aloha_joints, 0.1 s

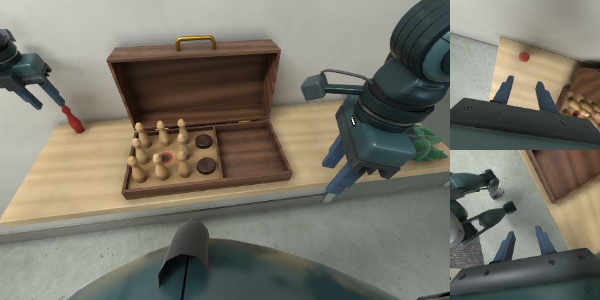R joints 75 64 -52 141 105 -106 7, 279 -213 1040, 2 8 -100, 95 -32 -1, 42. L joints 82 41 -62 53 72 -93 11, 624 385 998, 17 -5 -98, 4 -100 5, 47. Torso joints 391. Base. Head -8 48. Camera 107 -11 1317, 66 -9 -74, -14 -99 0
[1.426, 0.708, -1.089, 0.918, 1.262, -1.630, 0.193, 0.42, 1.301, 1.109, -0.899, 2.469, 1.836, -1.847, 0.128, 0.38, 0.391, 0.000, 0.000, 0.000, -0.139, 0.836]

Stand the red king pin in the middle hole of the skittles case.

[1.445, 0.658, -1.108, 0.824, 1.216, -1.577, 0.095, 0.42, 1.300, 1.109, -0.899, 2.469, 1.836, -1.846, 0.127, 0.38, 0.391, 0.000, 0.000, 0.000, -0.141, 0.835]
